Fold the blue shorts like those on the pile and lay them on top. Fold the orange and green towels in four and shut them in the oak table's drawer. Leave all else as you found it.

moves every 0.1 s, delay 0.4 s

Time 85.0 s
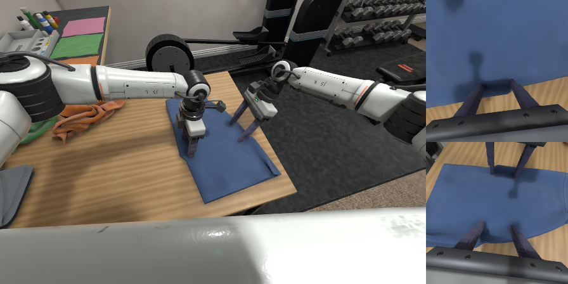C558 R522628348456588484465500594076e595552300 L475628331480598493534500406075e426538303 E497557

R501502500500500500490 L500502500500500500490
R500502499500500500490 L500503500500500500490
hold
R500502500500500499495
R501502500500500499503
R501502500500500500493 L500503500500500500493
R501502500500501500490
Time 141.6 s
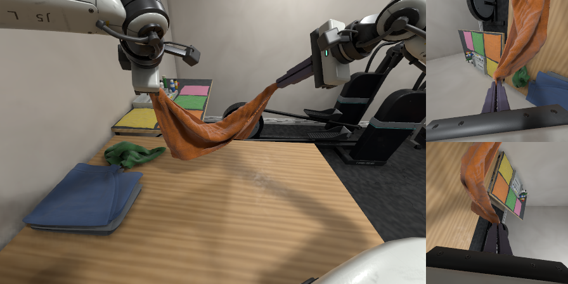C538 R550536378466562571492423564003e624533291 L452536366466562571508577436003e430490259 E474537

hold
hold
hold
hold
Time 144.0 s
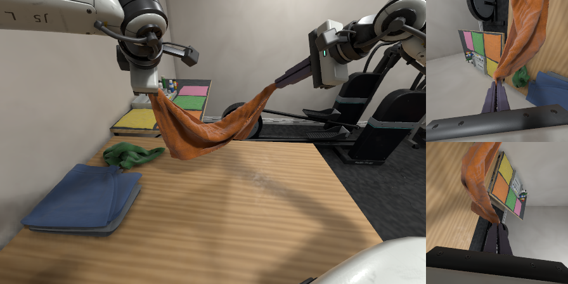C538 R550536378466562571492423564003e624533291 L452536366466562571508577436003e430490259 E474537

hold
hold
hold
hold
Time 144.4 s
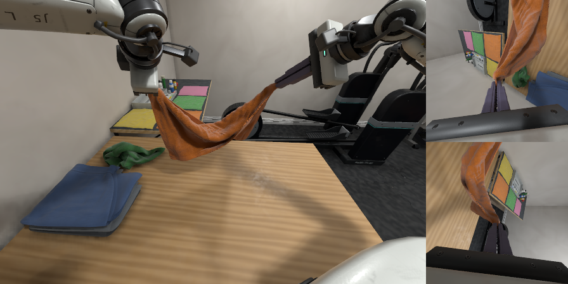C538 R550536378466562571492423564003e624533291 L452536366466562571508577436003e430490259 E474537

hold
R495498502 L494498497e498495496
R489496503500499500500 L488496494500499500500
R482493505500497500500 L481494491500497500500
R477491506500497500500 L475492489500496500500
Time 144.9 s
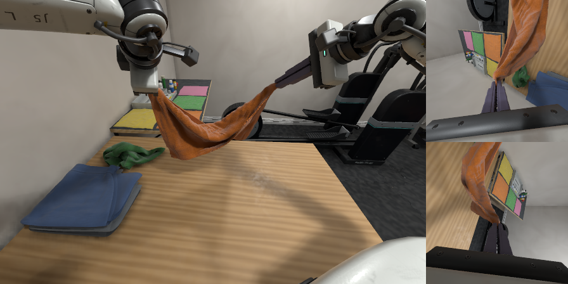C538 R550536378466562571492423564003e624533291 L452536366466562571508577436003e430490259 E474537

R473491507500496500500e485487518 L471491486499496500500
R471490507500496500500e485487518 L468490484499496500500
R470489506500496500500 L467490483500496501500
R470492506500495500500 L467492483500495501500
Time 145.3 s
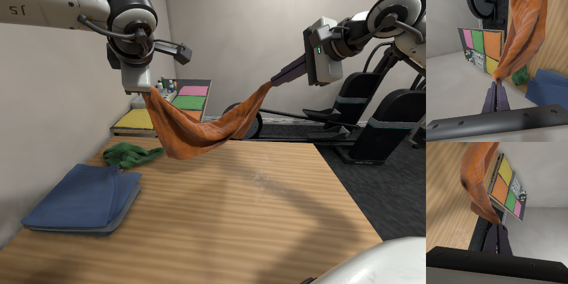C538 R545534380464562569490423564003e620531297 L446534364464562570509577437003e425488255 E474537

R470493505501495501500 L467493484500495500500
R470494504501496501500 L467494483500495500500
R470494502500496500500 L467495482499495500500
R470496501499495499500 L467496482499495500500
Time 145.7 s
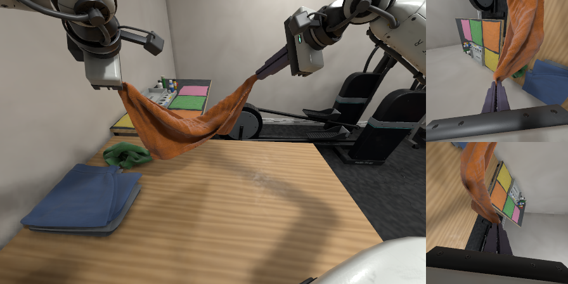C538 R534530383460563567487424563003e615527303 L434530357460562567513577437003e419485250 E474537

R470497501499495500500 L467497482498495499500
R470498500498495500500 L467497482498494499500e486498484
R471498499498494499500 L467498482498494499500e488498484
R471498498498494499500 L467498481497494499500e488500484
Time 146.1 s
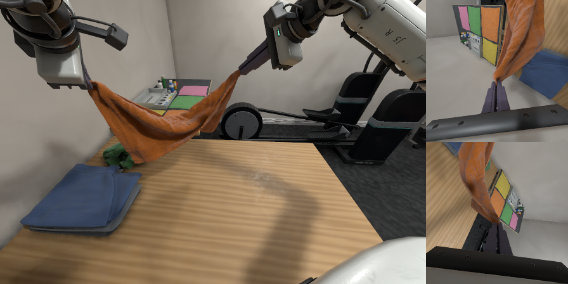C538 R520527384456562564483424562003e607524310 L420528350455562564517576438003e410484243 E474537

R471498497498495499500 L467499481497494499500e487502485
R472498497498495499500 L468499482498494499500e487502486
R476499497498495500500 L472499484498495499500e489502488
R480500497498496500500 L478499486498496500500e492502490
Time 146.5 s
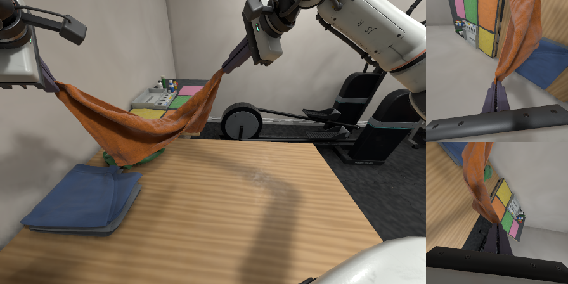C538 R506526384451565558476426563003e596520317 L403526341451565558524574437003e402484234 E474537

R486500497 L484500490498497500500e495502493
R491499498500499500500 L489500493e497501495
R495499499500499500500 L495500497
L499500499500499500500
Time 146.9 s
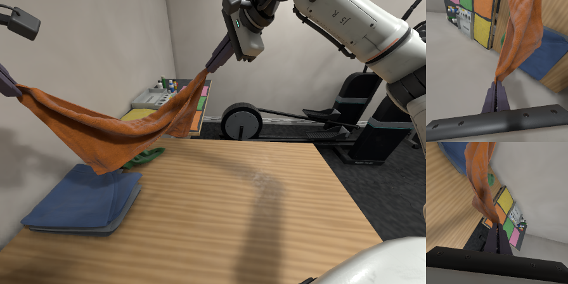C538 R496526383448567552471428563003e590518320 L392526334448567553529572437003e398485229 E474537

hold
hold
B496500500
B485500500
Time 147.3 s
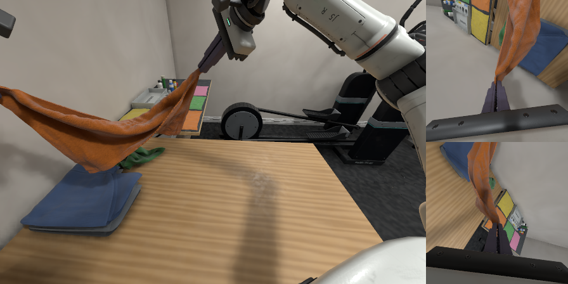C538 R491526382447568550469429563003e586517321 L387526331447568550531571436003e397485227 E474537

B470500500
B457500500
B448500500
B447500501
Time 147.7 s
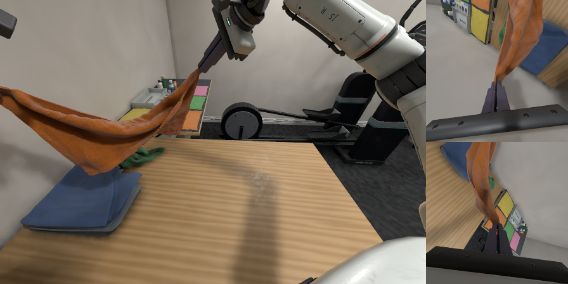C538 R491526382447568550469429564003e587517319 L387526331446568550531571436003e398485225 E474537

B452500501
B463500500
B479500500
B494500498
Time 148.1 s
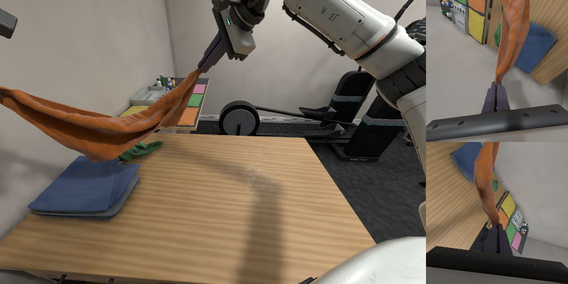C538 R491526382447568550469429564003e586517321 L387526331446568550531571437003e397485227 E474537

L498503503499500499500 B502500490
B503500477
R502500500 L502499501500500500500 B501500464
B499500453
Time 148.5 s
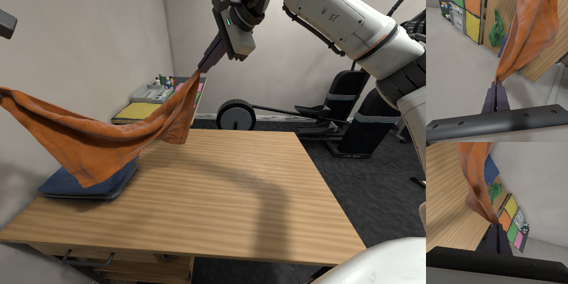C538 R491525382446568550469429563003e586517322 L387526331446568550531571437003e396485228 E474537

R502500500 B499500444
R501500500 B499500436
R501500500 L501500501 B500500430
B500500426
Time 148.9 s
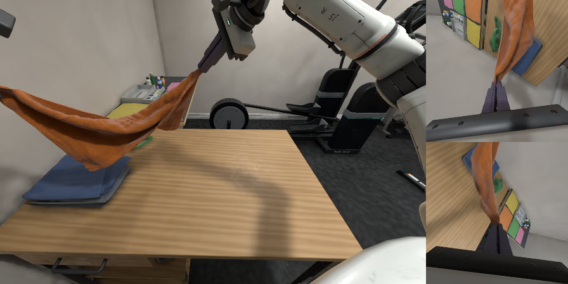C538 R491526382447568550469429563003e587517321 L387526331447569550531570436003e397485227 E474537

B500500424
L500500500500501500500 B500500424
B500500426
B500500431
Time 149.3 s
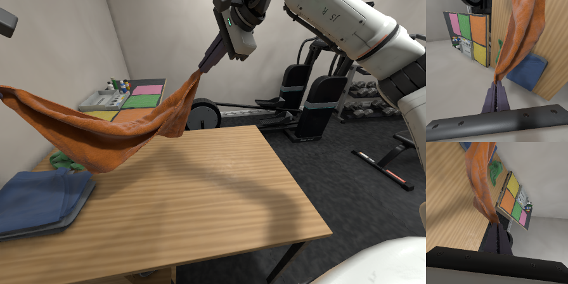C538 R491526382447568550469429563003e587517321 L387526331447569550532570436003e397485227 E474537

B500500438
B500500446
L499500499 B500500456
R499500500 B500500467
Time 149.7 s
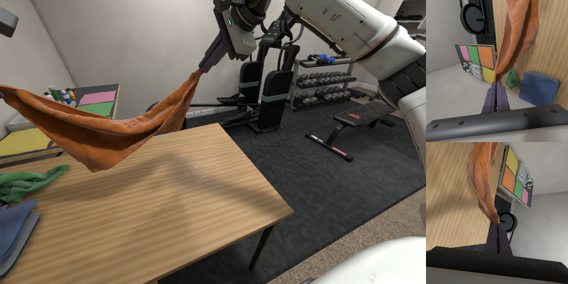C538 R491526382447568550469429563003e587517321 L387526331447569550531570436003e397485227 E474537

L498500499 B500500480
R498500500 L498500499 B501500493
L498500498 B509500507
R498500500 L499500499 B524500523
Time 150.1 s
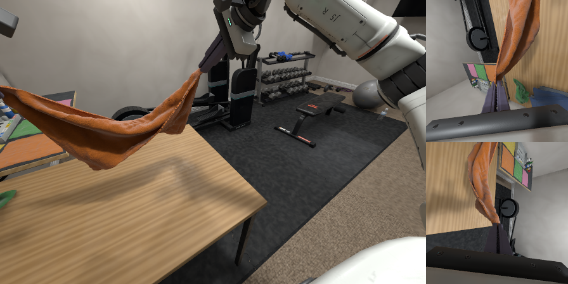C538 R491526382446568550469429563003e587517321 L387526331447569550531570436003e397485227 E474537

L498502501500500500500 B539501536
R496503503499500499500 B550502545
L497502501 B553502548
B548502544
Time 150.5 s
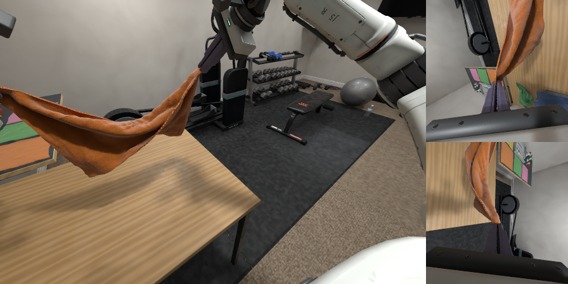C538 R491526382446568550469429563003e586517322 L387526331447568550531571436003e396486227 E474537

B537501534
L502498499 B521501520
R503498498
L503497498
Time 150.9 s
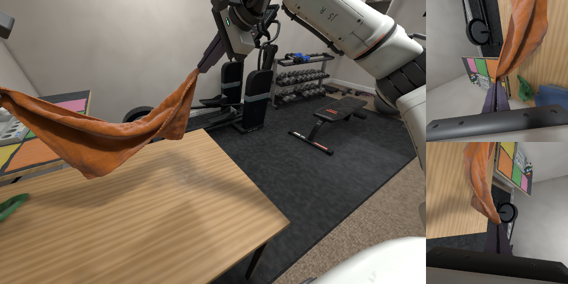C538 R490526382447569550469430564003e586516321 L386526331447568550531571436003e396486226 E474537

R503498498
hold
hold
hold
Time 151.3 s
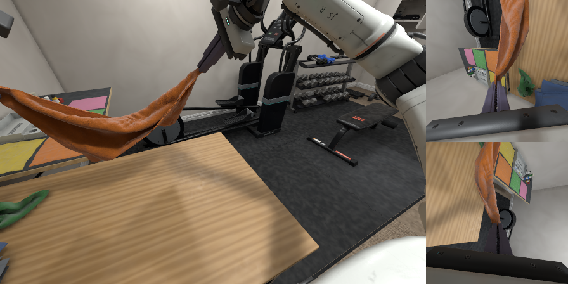C538 R491526382447569550469430564003e586516321 L387526331447569550531570436003e397485226 E474537

hold
hold
hold
E505501
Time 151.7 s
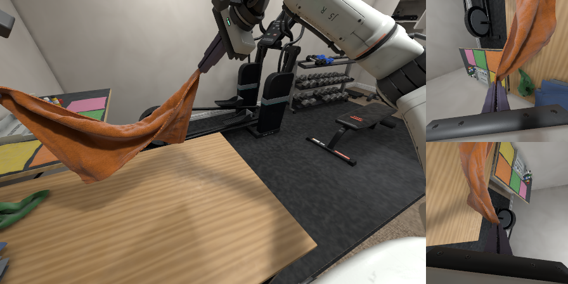C538 R491526382447569550469430564003e586516321 L387526331447568550531571436003e397485227 E474537

E526506
E556513
E582518
E590520
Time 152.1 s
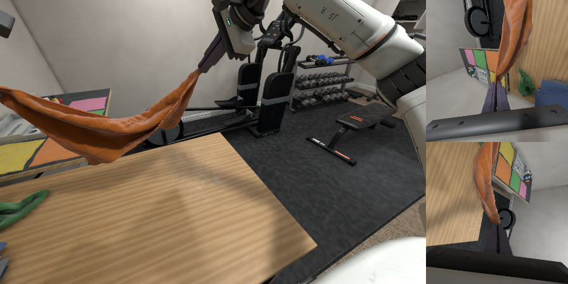C538 R491526382447569550469430564003e586517321 L387526331447568550531571436003e396486227 E474537

E575517
hold
hold
hold
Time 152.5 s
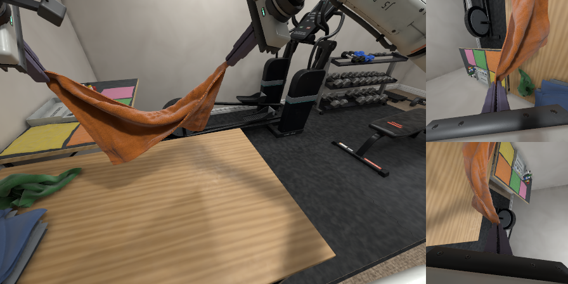C541 R527525381460569561485430569003e605515299 L414525356460568561515571431003e398484252 E488540

hold
hold
hold
hold
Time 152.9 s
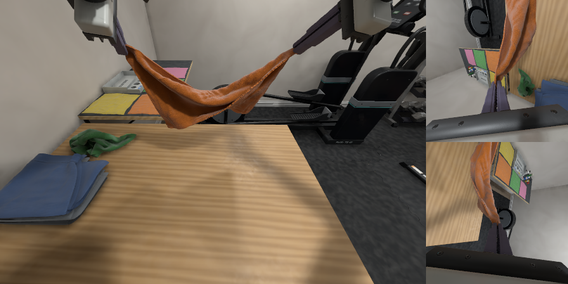C544 R557524373473569568499430571003e617515277 L440524371474568568501571429003e405484273 E500543

hold
hold
hold
hold
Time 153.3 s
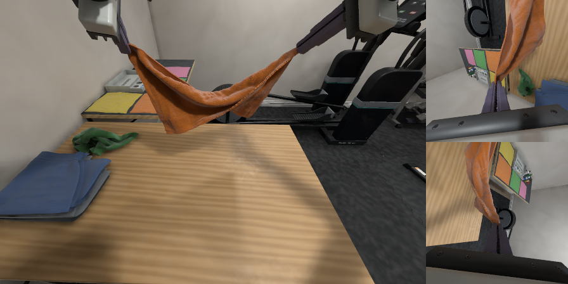C544 R558524372474569568500430571003e617515276 L441524372474568568500571429003e405484273 E500543

hold
hold
hold
hold
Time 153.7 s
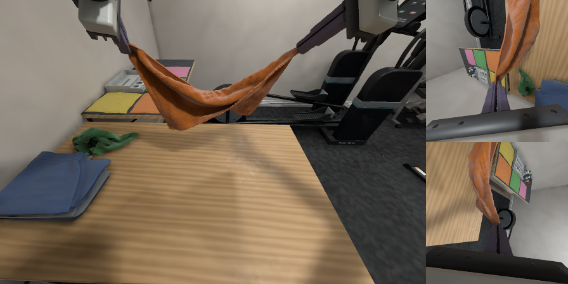C544 R558524372474569568500430571003e617515276 L441524372474568568500571429003e405484273 E500543

hold
hold
hold
hold
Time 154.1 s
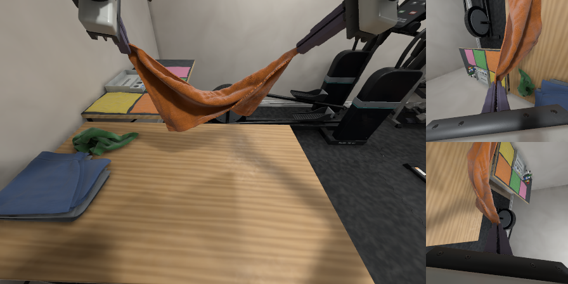C544 R558524372474569568500430571003e617515276 L441524372474568568500571429003e405484273 E500543

hold
hold
hold
hold
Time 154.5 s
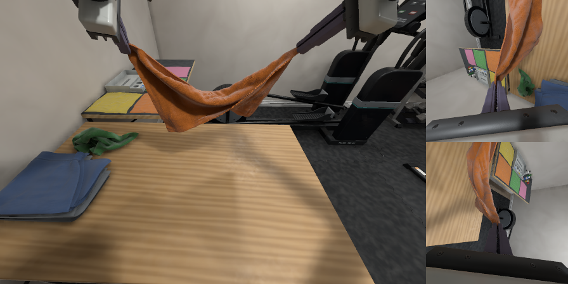C544 R558524372474569568500430571003e617515276 L441524372474568568500571429003e405484273 E500543

hold
hold
hold
hold
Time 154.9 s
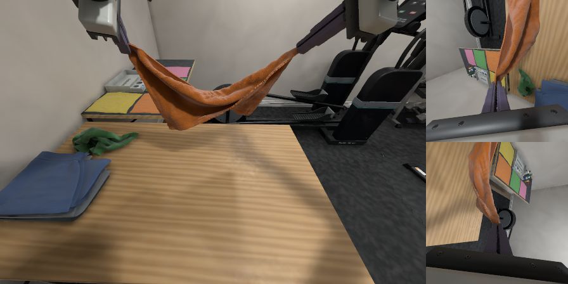C544 R558524372474569568500430571003e617515276 L441524372474568568500571429003e405484273 E500543

hold
hold
hold
hold
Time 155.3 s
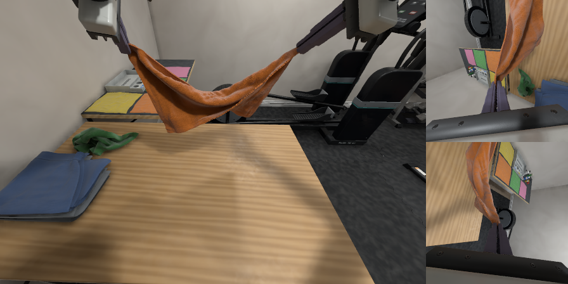C544 R558524372474569568500430571003e617515276 L441524372474568568500571429003e405484273 E500543

hold
hold
hold
hold
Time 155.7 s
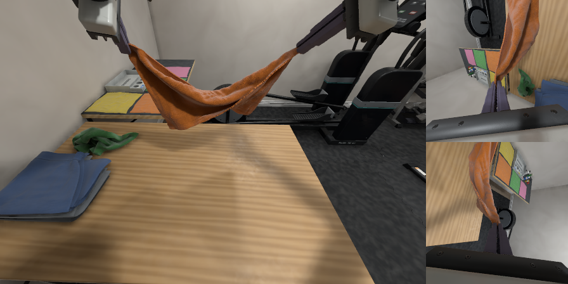C544 R558524372474569568500430571003e617515276 L441524372474568568500571429003e405484273 E500543

hold
hold
hold
hold
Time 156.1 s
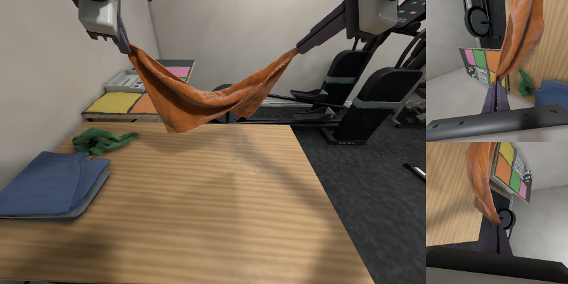C544 R558524372474569568500430571003e617515276 L441524372474568568500571429003e405484273 E500543

hold
hold
hold
hold
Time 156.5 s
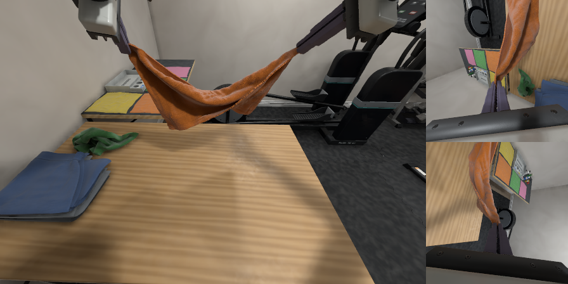C544 R558524372474569568500430571003e617515276 L441524372474568568500571429003e405484273 E500543

hold
hold
R501501495499500500500 L500501495499500500500
R503502488 L500501490
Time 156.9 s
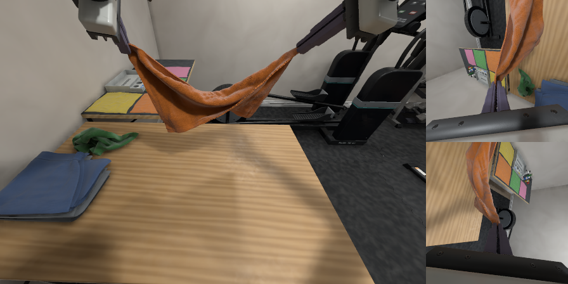C544 R558524372474569568500430571003e617515276 L441524372474568568500571429003e405484273 E500543

R505502481498500500500 L499502484498500500500
R506503476497501500500 L499503480497500500500
R506505473496501500500 L499506476496500500500
R506508471496500500500 L499508474496500500500
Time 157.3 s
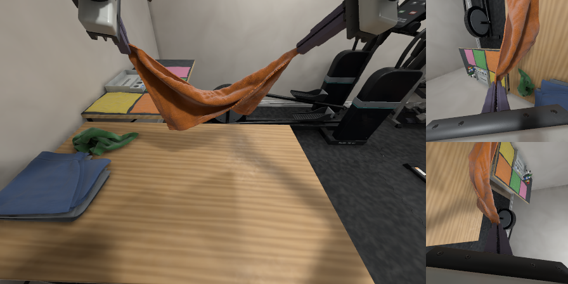C544 R558524372474569567500430571003e617515276 L441524371474569568500570429003e405484273 E500543

R506510470496500500500 L499509473495501500500
R507511470495501500500 L498510473495500500500
R506512470495501500500 L498512473495500500500
R505513471495500500500 L498513473495500500500e491499490
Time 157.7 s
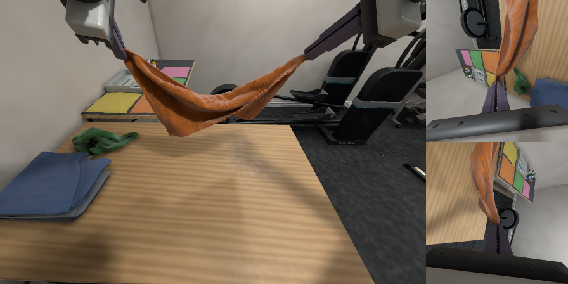C544 R560526362475571565500433574003e622516271 L441526363474571565500568426003e401483270 E500543

R505514471495500500500 L498514473495500500500e492500490
R504514471495500500500 L498515473495500500500e491502491
R503515471494501500500 L498516473494501500500e492503493
R503517471493501500500 L498517473492500500500
